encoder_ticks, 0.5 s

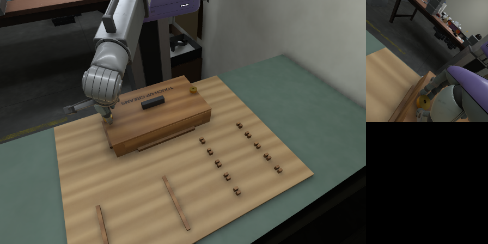R joints 30 81 207 -20 -113 146, 527 -359 896, 0 0 -100, -100 -2 0, 24, tips 14 28 122, 24 66 123, 6 67 123, -8 28 66, -16 31 56. Torso joints 700. Base. Camera 1038 -351 1384, -59 30 -75, 46 89 0
2391,2973,207,1822,765,3712,24,14,28,122,24,66,123,6,67,123,-8,28,66,-16,31,56,700,0,0,2048

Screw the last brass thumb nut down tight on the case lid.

2391,2973,207,1819,766,3704,36,15,23,122,23,74,123,6,73,123,-8,31,76,-17,31,67,700,0,0,2048
